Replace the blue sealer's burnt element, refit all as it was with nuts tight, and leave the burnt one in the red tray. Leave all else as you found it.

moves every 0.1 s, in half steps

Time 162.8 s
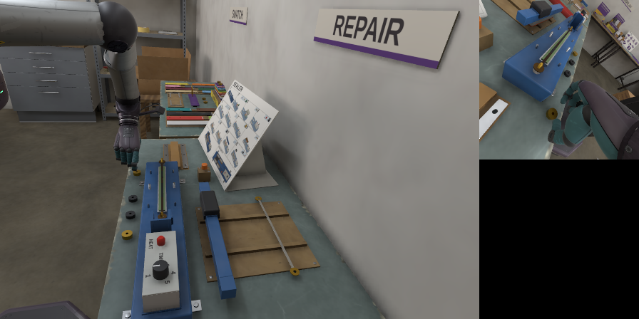C527 R428619455500600500523500403020t517523606i517571607m506544574r490542564l479539558e436513417

R498418498r500499501l500500502
R498454498r500499501
Rl500500501
R498496498r500499501
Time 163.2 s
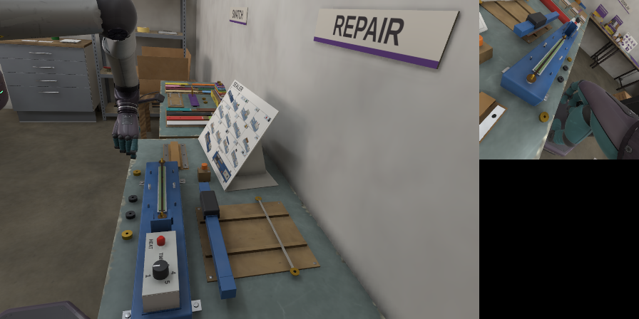C527 R428611455500600500523500403020t517523606i517571607m506544574r490541565l479539560e437507414

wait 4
R498500498
hold
hold
Rt500500502i500501503m500500501
Rt501495509i500508511m500501512
Rt502483516i501521517m499513534
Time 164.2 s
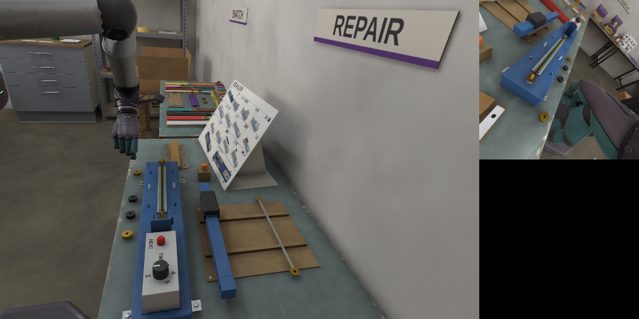C527 R428611455500600500523500403022t517522609i517574612m506543577r490540566l479539560e437507414

Rt499471515i505529513m499544547
Rt500472508i506521506m500557537
Rt498481501i506510501m501547517
Rt498492499i503505499m501526502
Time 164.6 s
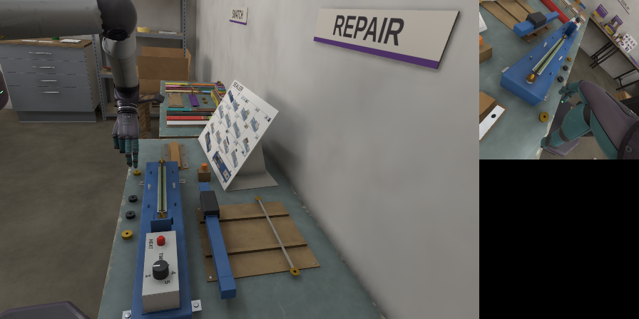C527 R428611455500600500523500403094t517491624i522603625m505597626r490540566l479539560e437507414

hold
hold
hold
R509492495500484500500t500511501i500484501m500488500
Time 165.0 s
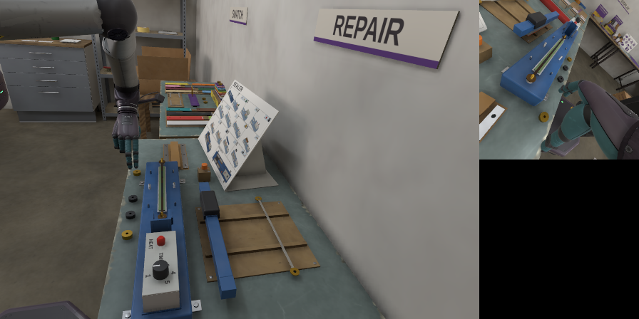C527 R428611455500600500523500403096t515488623i523606624m506606625r490540566l479539560e437507414

R519484495500468500500
R528476492500454500500t500514501i500486501m500488500
R530472493500450500500t500512500i500487500m500488500
R530472493500448498500t500512500i500487500m500488500
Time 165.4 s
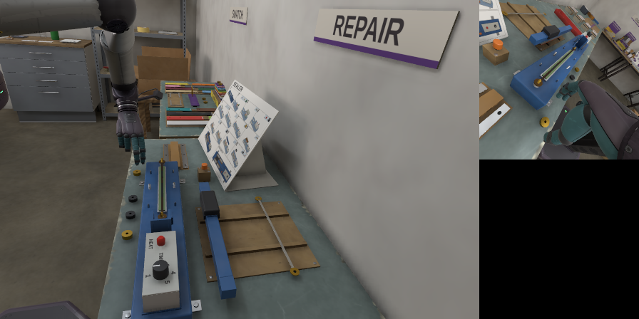C527 R432608454500600500543500410071t515503625i523587625m506591625r490540566l479539560e438502413

R530474493500448498500t500512500i500488500m500488500
R530476493500448498500t500511500i500488500m501488500
R530476493500448500500t500510500i500490500m501488500
R530476493500448500500t500510500i500495500m500488500
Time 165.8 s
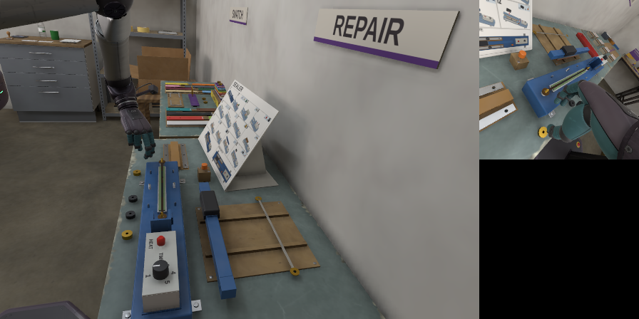C527 R437604454501600500568500427041t515517625i523571625m507575626r490540566l479539560e438495410

R530476493500448500500t500509500i500497500m500495500
R532478491500450498500t500503500m500496500
R534478491500450498500i500499500
R534480491500450498500t500504499i500497499m500496499r500500499l500500499
